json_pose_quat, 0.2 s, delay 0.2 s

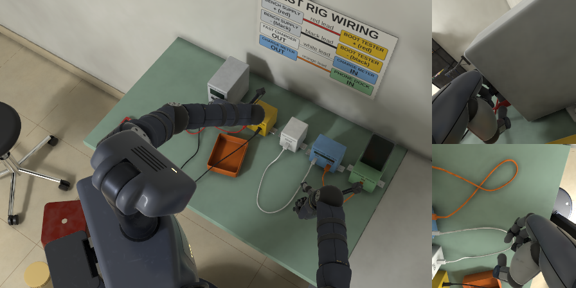R 524 114 150, -3 86 -51, -7 -51 -86, 11, tips 18 29 106, 17 66 107, 6 43 74, -10 41 66, -21 39 60. L 423 563 29, -13 30 -95, 61 -73 -31, 0, tips 15 -37 105, 19 -56 108, 7 -46 62, -10 -43 56, -22 -42 51. Base. Camera 72 -418 1569, 17 48 -86, 93 -38 -3
{"right": {"position": [0.524, 0.114, 0.150], "rotation": [0.494, -0.869, 0.022, 0.029], "gripper": 0.011, "thumb": [0.018, 0.029, 0.106], "index": [0.017, 0.066, 0.107], "middle": [0.006, 0.043, 0.074], "ring": [-0.010, 0.041, 0.066], "little": [-0.021, 0.039, 0.060]}, "left": {"position": [0.423, 0.563, 0.029], "rotation": [0.165, -0.930, -0.330, 0.010], "gripper": 0.000, "thumb": [0.015, -0.037, 0.105], "index": [0.019, -0.056, 0.108], "middle": [0.007, -0.046, 0.062], "ring": [-0.010, -0.043, 0.056], "little": [-0.022, -0.042, 0.051]}, "base": [0.000, 0.000, 0.000]}

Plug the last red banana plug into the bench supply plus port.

{"right": {"position": [0.526, 0.116, 0.149], "rotation": [0.493, -0.869, 0.022, 0.030], "thumb": [0.018, 0.028, 0.107], "ring": [-0.010, 0.041, 0.065], "little": [-0.021, 0.039, 0.059]}, "left": {"position": [0.433, 0.569, 0.028], "rotation": [0.163, -0.930, -0.329, 0.009], "thumb": [0.020, -0.056, 0.093], "index": [0.023, -0.037, 0.094], "ring": [-0.011, -0.043, 0.056], "little": [-0.021, -0.042, 0.051]}, "base": [0.000, 0.000, -0.001]}
